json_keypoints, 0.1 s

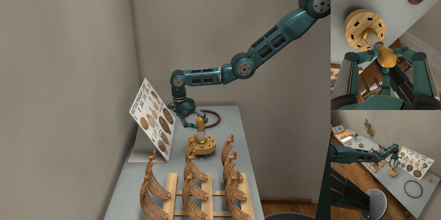R 447 232 167, -29 -57 -77, -37 -68 63, 41, tips 0 -27 152, 25 15 152, -25 15 152. Base. Camera -319 1245 855, 62 -65 -44, -74 -67 -7
{"arm": {"points": [481.9, 299.8, 260.0, 458.6, 252.4, 148.1, 436.2, 211.3, 186.5], "thumb": [0.0, -27.3, 151.8], "index": [25.4, 14.7, 151.6], "middle": [-25.3, 14.6, 151.6]}, "base": [0.0, 0.0, 0.000]}

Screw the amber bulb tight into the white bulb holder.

{"arm": {"points": [497.7, 288.4, 258.9, 459.8, 243.9, 151.6, 435.7, 217.7, 180.8], "thumb": [0.0, -12.0, 145.6], "index": [2.4, 5.7, 141.6], "middle": [-3.1, 5.5, 141.7]}, "base": [0.2, 0.0, 0.000]}
